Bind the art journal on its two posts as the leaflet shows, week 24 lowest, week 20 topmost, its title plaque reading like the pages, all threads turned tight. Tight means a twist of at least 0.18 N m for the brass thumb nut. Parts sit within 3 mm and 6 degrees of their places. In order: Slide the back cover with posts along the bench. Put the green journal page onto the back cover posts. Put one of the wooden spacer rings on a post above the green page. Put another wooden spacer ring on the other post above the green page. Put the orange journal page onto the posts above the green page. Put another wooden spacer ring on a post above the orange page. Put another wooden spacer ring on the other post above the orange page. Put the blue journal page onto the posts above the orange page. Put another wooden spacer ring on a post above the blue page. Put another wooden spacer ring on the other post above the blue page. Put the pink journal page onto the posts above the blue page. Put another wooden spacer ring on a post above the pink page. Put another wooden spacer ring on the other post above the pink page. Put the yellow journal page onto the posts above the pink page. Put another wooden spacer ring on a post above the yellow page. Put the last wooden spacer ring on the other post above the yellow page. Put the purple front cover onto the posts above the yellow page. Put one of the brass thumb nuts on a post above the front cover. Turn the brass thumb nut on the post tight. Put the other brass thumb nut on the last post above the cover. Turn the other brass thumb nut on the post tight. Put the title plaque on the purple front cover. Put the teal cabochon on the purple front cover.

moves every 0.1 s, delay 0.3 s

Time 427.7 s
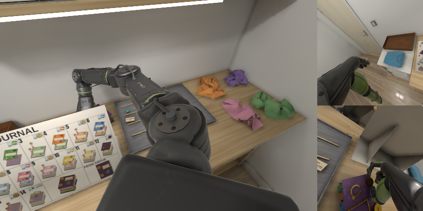C545 R418639365499600506514506401004t505533606i529561608m506545569r490542562l478540556e475570354 L371523207499600500597501474096t515512623i521394624m504394625r487393622l472396602e422516141 E425545

Rt508504498i494495497
Rt508504497i493496496
Rt509504497i494494497
Rt508504496i494493496
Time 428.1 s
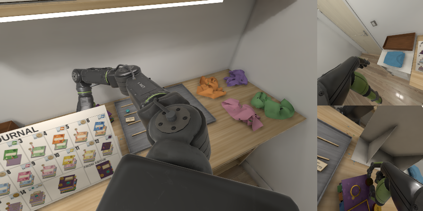C545 R418639365499600506514506401006t507533607i528562609m506545569r490542562l478540556e475570354 L371523207499600500597501474096t515512623i521394624m504394625r487393622l472396602e422516141 E425545

Rt508504497
hold
Rt502498499i499500499
Rt501497499i500504499
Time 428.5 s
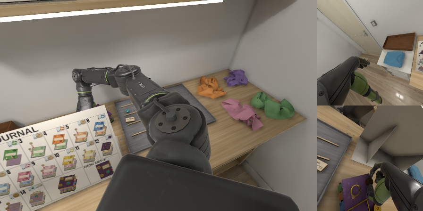C545 R418638365499600506514506401010t515531607i520566610m506545569r490542562l478540556e475570354 L371523207500600500597501474096t515512623i521394624m504394625r487393622l472396602e422516141 E425545

Rt499497500
Rt495498500i504503500
Rt490500500i509499500
Rt487502500i512496500
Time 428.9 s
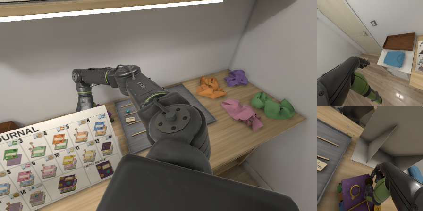C545 R418639365500600506514506401013t518528606i518567608m506545569r490542562l478540556e475570354 L371523207500600500597501474096t515512623i521394624m504394625r487393622l472396602e422516141 E425545

Rt490504500i510495500
Rt496505500i504494500
Rt502508499i498492499
Rt506509498i495491497
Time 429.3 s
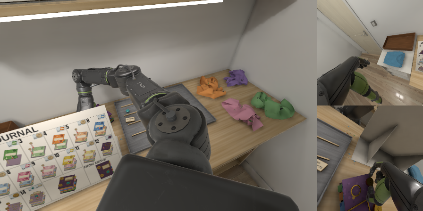C545 R418639365499600506514506401013t506528606i528566608m506545569r490542562l478540556e475570353 L371523207499600500597501474096t515512623i521394624m504394625r487393622l472396602e422516141 E425545

Rt506506499i495493498
hold
Rt506504498i495495497
Rt507504498i495495497
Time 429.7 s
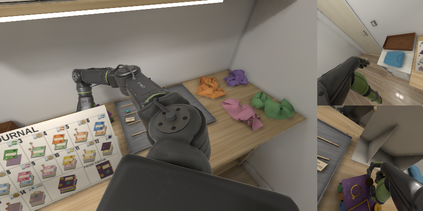C545 R418639365499600506514506401004t505534606i530561608m506545569r490542562l478540556e475570354 L371523207499600500597501474096t515512623i521394624m504394625r487393622l472396602e422516141 E425545

Rt508504497i494495496
Rt509504497i494495496
Rt509504496i494494496
Rt508504496i495493496
